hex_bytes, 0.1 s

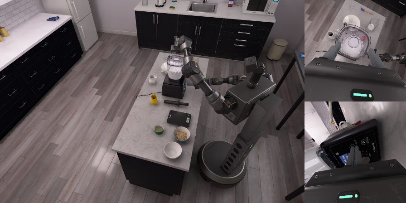R 334 1379 1528, -90 34 27, 29 93 -21, 0. L 187 941 1477, 5 77 64, 100 0 -7, 85. Base. Camera 1490, -3 73 68, 100 4 0

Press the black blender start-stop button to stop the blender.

7FE7DF71F800800800A2E8008008008008008003B2800800800
